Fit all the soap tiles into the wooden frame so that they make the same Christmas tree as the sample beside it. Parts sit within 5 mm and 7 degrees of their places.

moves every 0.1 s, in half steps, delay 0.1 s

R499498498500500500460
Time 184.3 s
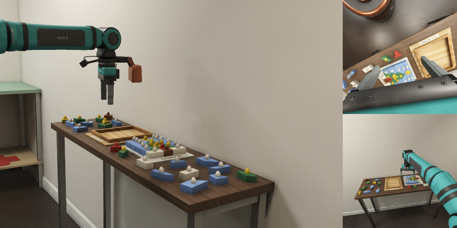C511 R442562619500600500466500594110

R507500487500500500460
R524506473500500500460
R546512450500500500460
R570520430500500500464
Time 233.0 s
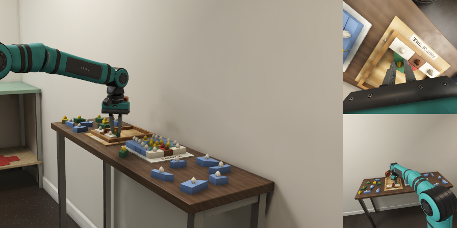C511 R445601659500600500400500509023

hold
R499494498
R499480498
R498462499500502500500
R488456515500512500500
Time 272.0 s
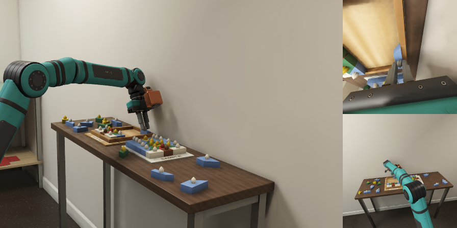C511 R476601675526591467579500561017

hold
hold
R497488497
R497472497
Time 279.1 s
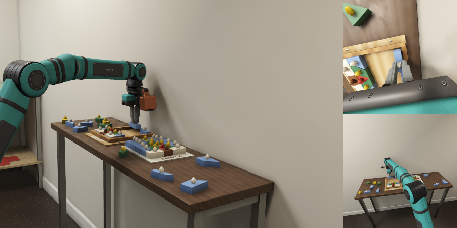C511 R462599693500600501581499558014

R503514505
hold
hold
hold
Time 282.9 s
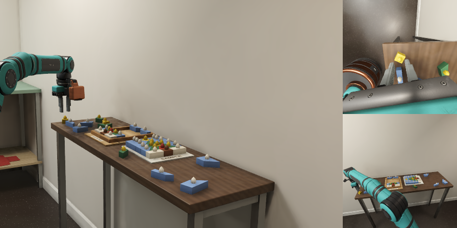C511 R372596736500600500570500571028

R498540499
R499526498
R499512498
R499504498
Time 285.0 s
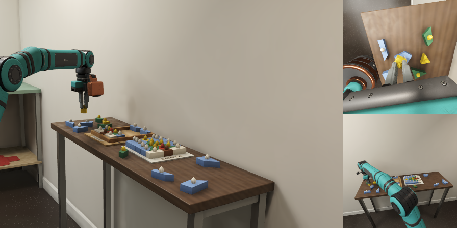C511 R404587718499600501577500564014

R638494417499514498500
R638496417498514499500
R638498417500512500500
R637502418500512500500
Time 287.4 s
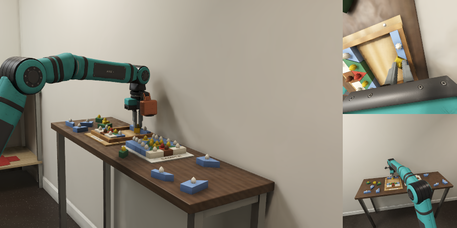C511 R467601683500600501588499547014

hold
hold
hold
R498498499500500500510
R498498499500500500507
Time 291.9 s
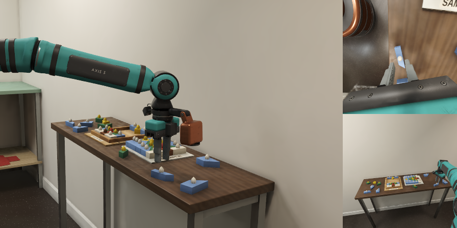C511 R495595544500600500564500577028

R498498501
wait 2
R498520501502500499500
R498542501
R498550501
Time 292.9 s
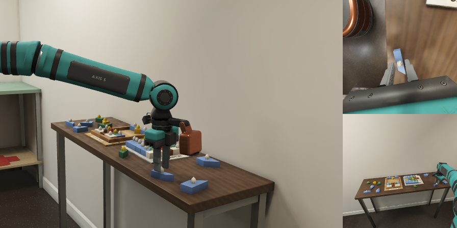C511 R495603544500600501564499577028

R498502501500500500479
hold
R498498501
hold
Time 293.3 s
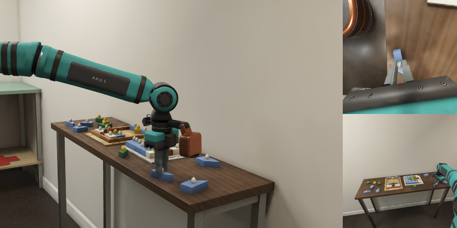C511 R495603544500600501564499577014

R498494499
R498480499
R497460503500496500500
R494438523500484500500
R489424551500468500500
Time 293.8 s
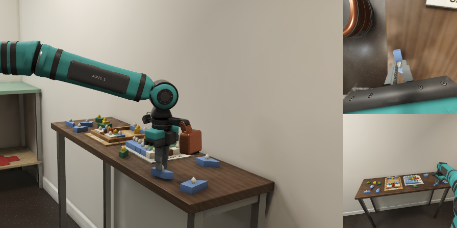C511 R495599545500600501562499578014

R481426588500444500500
R475434619500424500500
R470452645500408500500
R468468661501398498500
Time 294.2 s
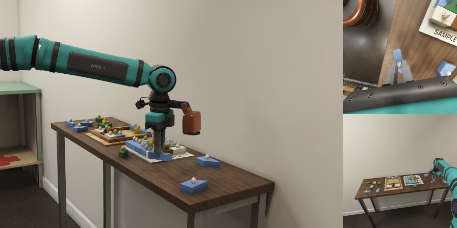C511 R492589560500600500532500595014

R466480667500394500500
R465486671502392501500
R463490670502392501500
R463494670502390501500
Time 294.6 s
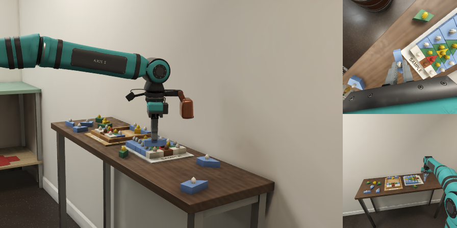C511 R487586586500600500475500597014

R463496670502390501500
R463498672502390501500
R465500673502390501500
R465502671502390501500
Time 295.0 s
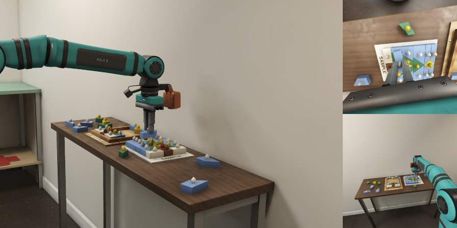C511 R481586613500600500425500566014

R465504671502390501500
R465506671502390501500
R463506670500390500500
R466508669500390500500
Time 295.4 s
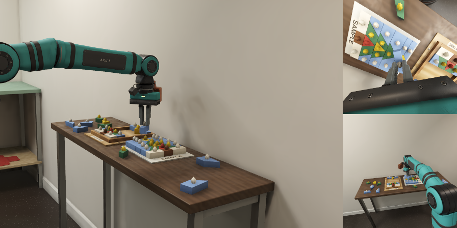C511 R476587639500600500401500513014

R465508664502394501500
R469510655502400501500
R473508632502414501500
R479508604502432501500
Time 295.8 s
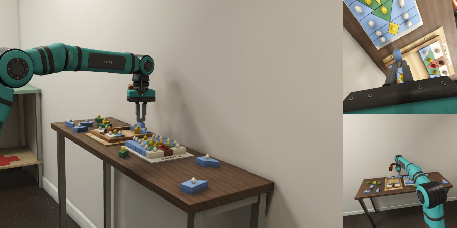C511 R470589664500600500409500460014

R485504564502458501500
R491500533502478501500
hold
hold
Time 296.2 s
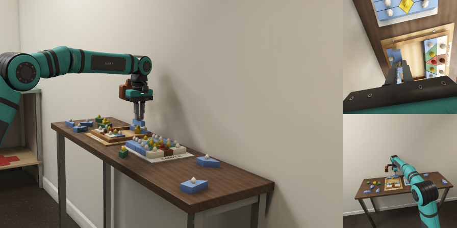C511 R469589672500600501418500443014

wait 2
R499496498
hold
R499494496
R500494494
hold
R499496496
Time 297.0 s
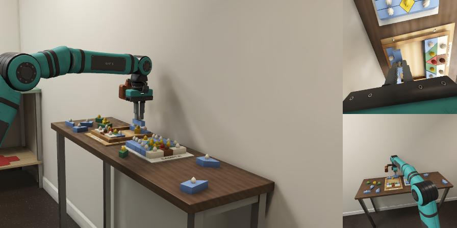C511 R469589672500600501418500443014

hold
hold
R499516498498500499500
R499534498
R499548498
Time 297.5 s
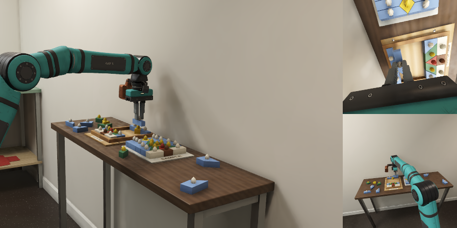C511 R469590672500600500418500443014

R499550498
R499544498
R499538496
R502526494
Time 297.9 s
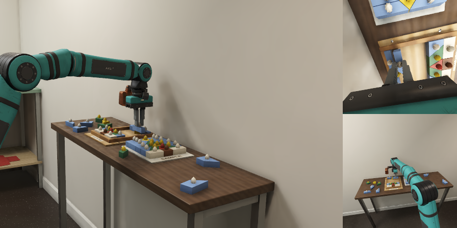C511 R469598672500600500418500443014

R502514494
R502506494
hold
hold
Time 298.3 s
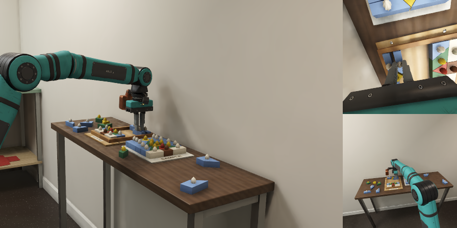C511 R469601671500600500418500443014

hold
R499496496501500498510
R499496496501500498507
hold
hold
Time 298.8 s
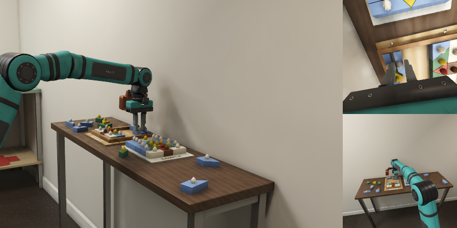C511 R469601671500600500418500443021

R498494499
R498478499
R496462501
R479456509
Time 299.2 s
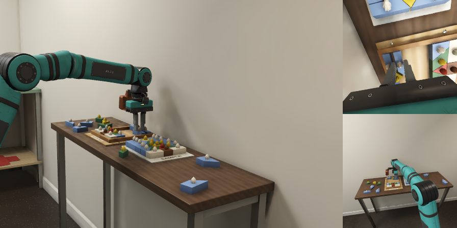C511 R469600671501600500418501443021

R457460522500500500507
R425468540
R398476556500498500500
R377482567
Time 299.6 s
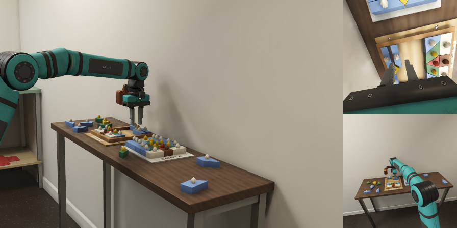C511 R462594675501600500418501443028

R365484572
R358486574
R356488576
R353492577
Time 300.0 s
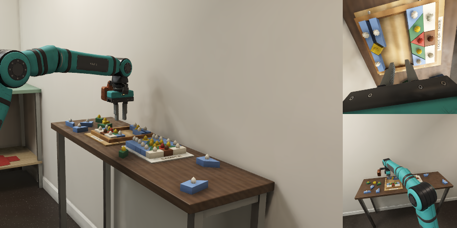C511 R442592686501600500418501443028

R355494579
R355498579
R355500579
R353504579
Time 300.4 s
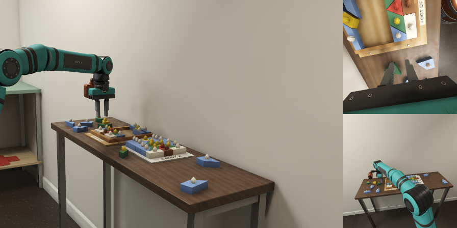C511 R419592699501600500418501443028

R353506577
R358508576
R365508572501498502500
R385506560
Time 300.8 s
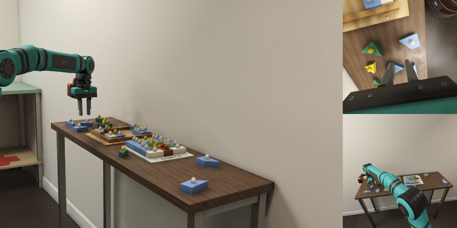C511 R397594711501600500418501443028

R409506546
R443504528
hold
hold
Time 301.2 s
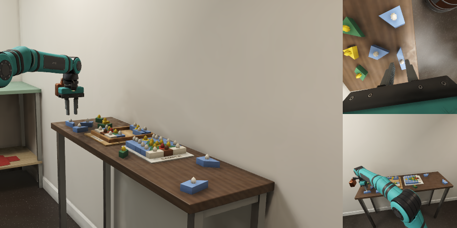C511 R383595718500600500419500442028

hold
hold
hold
R499518498
R499538498
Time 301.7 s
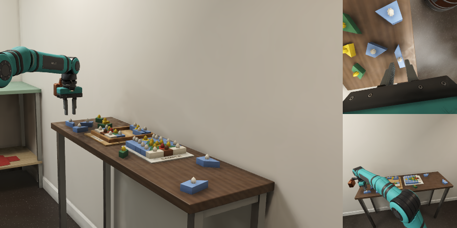C511 R383595719500600500419500442028

R499548498
R499542498
R499526498
R499514498
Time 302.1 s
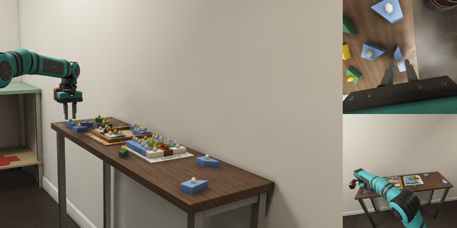C511 R383602719500600500419500442028

hold
hold
hold
R499496498500502500479
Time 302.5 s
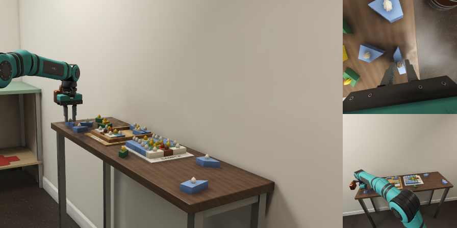C511 R383604719500600500419500442028

hold
hold
hold
R499486498
R499470498
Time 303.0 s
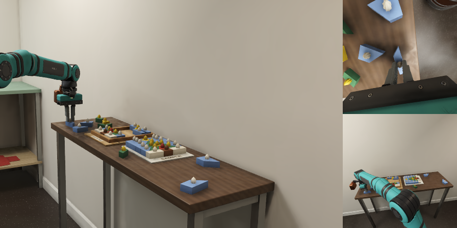C511 R383604719500600500418500443014

R510448494
R528428487
R557420474
R586424463500502500500
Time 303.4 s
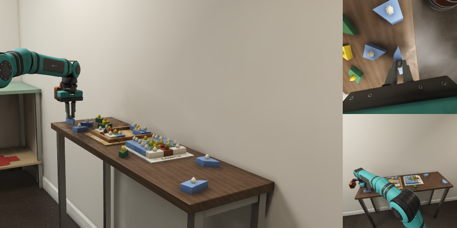C511 R385596718500600500418500443014

R612440453500504500500
R628460447500506500500
R640476442501506498500
R642486440501506498500
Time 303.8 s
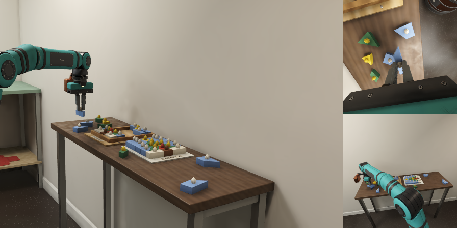C511 R402588712499600500417500444014

R644490439501506498500
R644496439
R644500441498506499500
R642502440498506499500
